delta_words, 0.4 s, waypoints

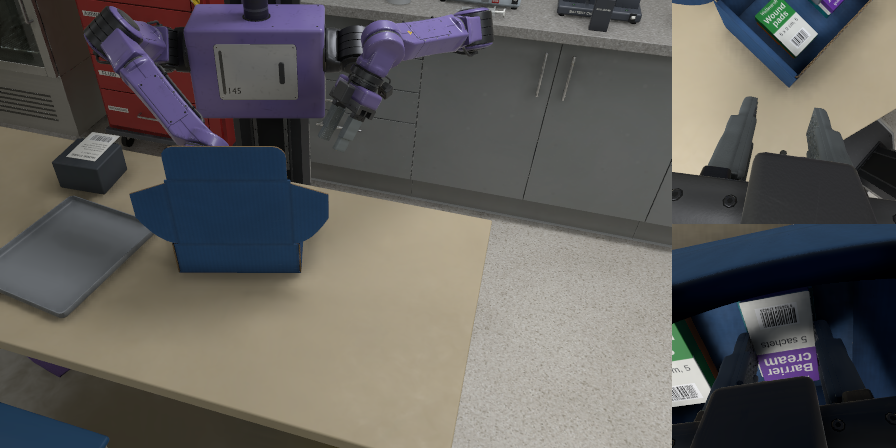R -245 834 951, 0 100 0, -100 0 0, 49. L -4 661 1052, -46 83 -31, -56 0 83, 44. Base. Camera 1716, 0 64 76, 100 0 0

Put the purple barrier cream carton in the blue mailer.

R up 10 open 12 L up 2 near 5 tipaway 3 ccw 2 tipleft 1 B500500500
